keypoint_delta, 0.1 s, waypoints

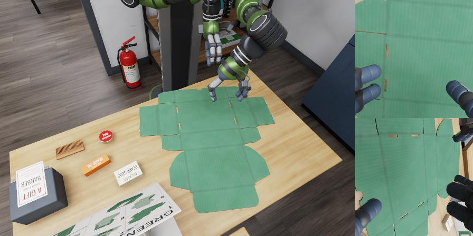R 138 520 628, 9 68 -72, 8 -73 -68, 70, tips 0 -44 144, 12 43 145, -12 43 145. L 176 537 463, 3 99 -10, -99 2 -12, 70, tips 0 44 144, 12 -43 145, -12 -43 145. Base. Camera 1517, 1 82 57, 100 -1 0

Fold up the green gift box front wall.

R500529500t500500500i500500499m500500499 L500529500496501500505501501t500500500i500500500m500500500 B500500500
